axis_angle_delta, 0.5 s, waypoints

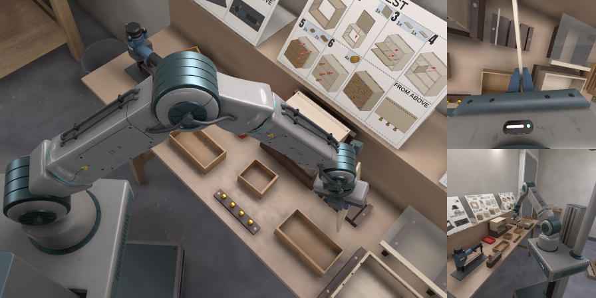R 140 -657 160, 3 -35 -94, -42 -85 31, 5. Base. Camera -240 -341 1030, 51 -2 -86, 4 -100 4

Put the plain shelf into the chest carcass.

position: -2.4 9.9 -0.2; rotation: -0.71 0.13 0.69 46.4; gripper: 0.0
base: 0.0 0.0 0.0
